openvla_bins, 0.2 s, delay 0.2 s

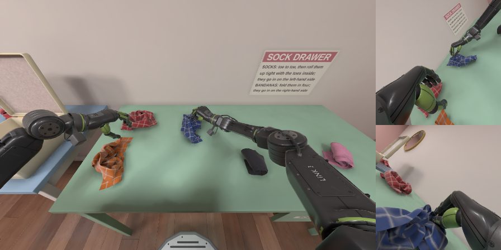R 31 -51 778, -55 16 82, -50 -85 -16, 0, tips 15 38 126, 21 51 126, 3 51 126, -12 47 122, -27 49 110. L -269 21 522, 19 50 84, -54 77 -34, 47, tips 15 -16 124, 21 -78 126, 4 -78 125, -12 -78 122, -28 -80 109. Base. Head 0 42. Camera 734, 0 -74 -67

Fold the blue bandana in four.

129 126 125 128 128 128 1 128 128 128 128 128 128 128 128 128 128 128 128 128 128 128 128 128 128 128 128 128 125 128 128 128 128 128 128 128 128 128 128 128 128 128 128 128 128 128 128 128 128
